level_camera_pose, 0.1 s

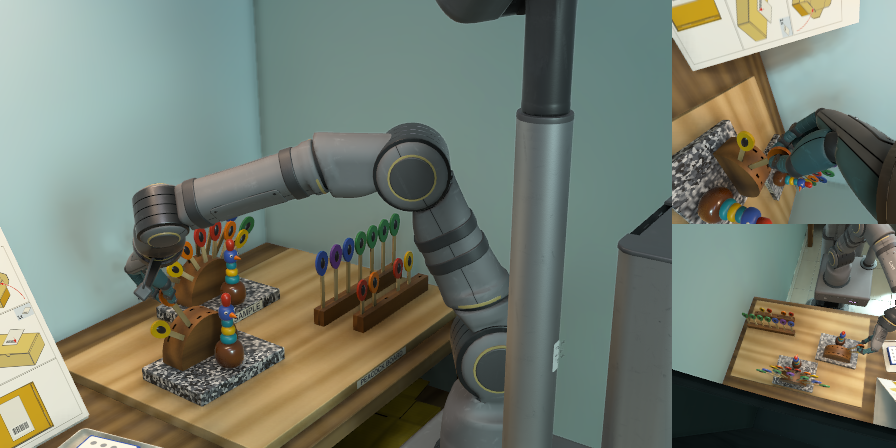R -254 552 1201, 32 86 40, -79 1 61, 3, tips 12 32 105, 18 48 104, 3 47 104. Base. Camera 717, -1 35 94, 100 2 0
R436638550532586540421501561003t500500500i500500500m500500500 B500500500

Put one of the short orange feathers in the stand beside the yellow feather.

R436638551532586540421501561000t500510497i500496499m500496498
